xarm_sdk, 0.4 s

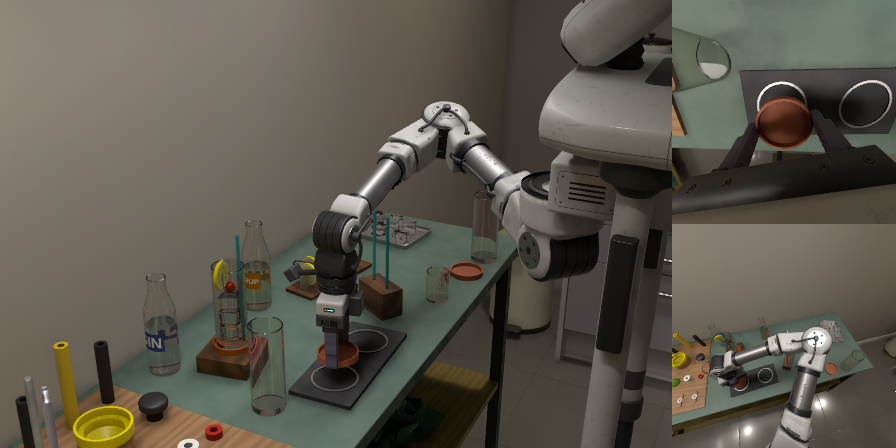R 572 145 922, -1 1 -100, 26 -97 -1, 73. Base. Camera -40 1275 1701, 44 -81 -39, -88 -47 -1
arm.set_servo_cartesian([571.9, 145.0, 922.3, -179.5, 0.2, 14.9])
arm.set_gripper_position(562)
base.move(0.0, 0.0, 0.0)

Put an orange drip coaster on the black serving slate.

arm.set_servo_cartesian([577.6, 148.4, 883.3, -179.5, 0.1, 15.0])
arm.set_gripper_position(486)
